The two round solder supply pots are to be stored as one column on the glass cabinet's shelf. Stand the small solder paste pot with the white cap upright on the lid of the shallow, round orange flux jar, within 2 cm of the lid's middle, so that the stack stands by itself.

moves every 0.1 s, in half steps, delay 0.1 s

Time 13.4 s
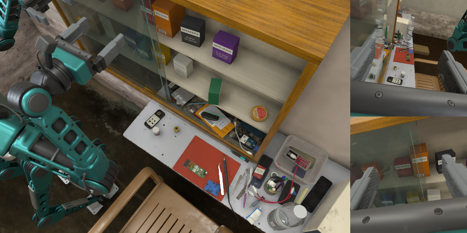C563 R446609356551508586586503449094e430675290 L392639409581507442442497418094e298689435

hold
R506510501498500502500
R516524500496500503500
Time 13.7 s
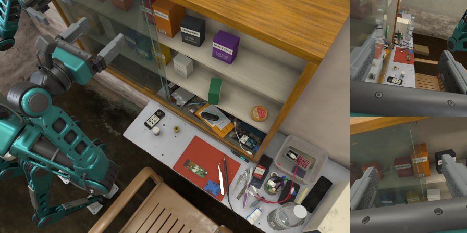C563 R446610356551509586586503449094e429675290 L392639409581507442442497418094e298689435

R528546500491500509500
R538570501484500514500
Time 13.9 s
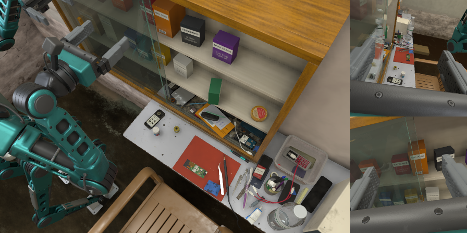C563 R449615356550514585586504449094e427678290 L392639409581507442442497418094e298689435

R540588499480500518500
R539602497477502521500
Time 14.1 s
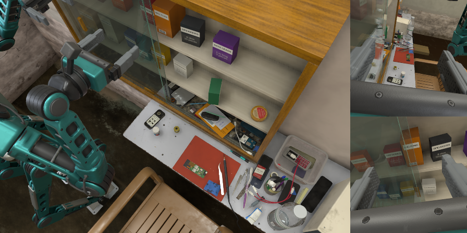C563 R453622356549521584586505449094e425680289 L392639409581507442442497418094e298689435

R533608494475504521500
R525610493473504519500
